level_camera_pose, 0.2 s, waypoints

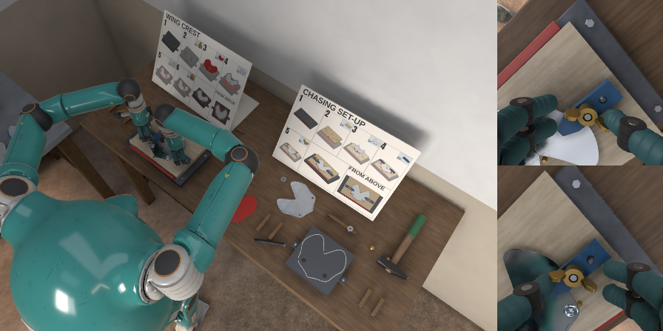R -265 1192 680, 0 100 1, 22 1 -98, 39, tips 0 -30 146, 12 27 146, -12 27 146. L -389 1192 776, 1 100 0, -13 0 99, 39, tips 0 29 146, 12 -27 146, -12 -27 147. Base. Camera 1266, -2 88 47, 100 2 0
R434798420500600501522501402039t500500500i500500500m500500500 L403798444501600500487500599039t500500500i500500500m500500500 B500500500

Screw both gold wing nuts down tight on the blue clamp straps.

R434798420500600501518501402031t500508500i500494500m500496500 L403798444501600500490500599031t500493500i500505500m500505500
